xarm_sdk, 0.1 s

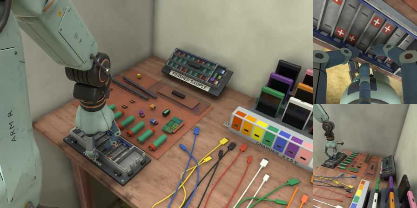R 288 -95 38, 2 1 -100, -73 -69 -2, 29, tips 0 -19 143, 21 12 146, -21 12 146. Camera -254 -161 608, 78 -12 -62, -13 -99 4
arm.set_servo_cartesian([288.3, -95.5, 38.1, -178.8, -0.6, -46.7])
arm.set_gripper_position(174)
arm.move_thumb(0.0, -19.2, 143.1)
arm.move_index(21.2, 12.5, 146.5)
arm.move_middle(-20.6, 12.1, 146.4)

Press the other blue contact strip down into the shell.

arm.set_servo_cartesian([283.7, -97.2, 24.1, -180.4, -0.3, -46.6])
arm.set_gripper_position(208)
arm.move_thumb(0.0, -28.3, 149.1)
arm.move_index(21.1, 12.5, 146.5)
arm.move_middle(-20.9, 12.3, 146.5)
